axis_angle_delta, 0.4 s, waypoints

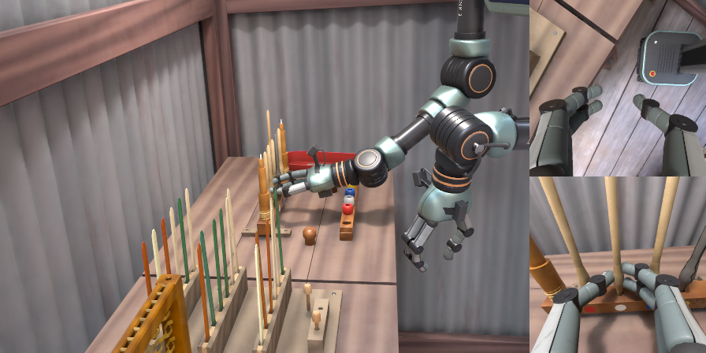R 524 -339 77, 83 -51 -22, -53 -85 -1, 7, tips 0 -12 144, 12 11 146, -12 13 146. L 428 163 107, 0 -22 -97, -100 0 0, 41, tips 0 30 146, 12 -28 147, -12 -28 146. Base. Camera 993 929 613, -31 -88 -35, -93 36 -7

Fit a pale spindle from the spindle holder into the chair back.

right position: 0.0 0.0 -0.1; rotation: 0.63 -0.78 0.00 0.7; gripper: 1.2; thumb: 0.0 -0.3 0.0; index: 0.0 0.3 0.0; middle: 0.0 0.3 0.0
left position: 0.2 -0.1 -0.1; rotation: 0.60 0.80 0.01 0.1; gripper: 4.1; thumb: 0.0 0.0 0.0; index: 0.0 0.0 0.0; middle: 0.0 0.0 0.0
base: 0.0 0.0 0.0
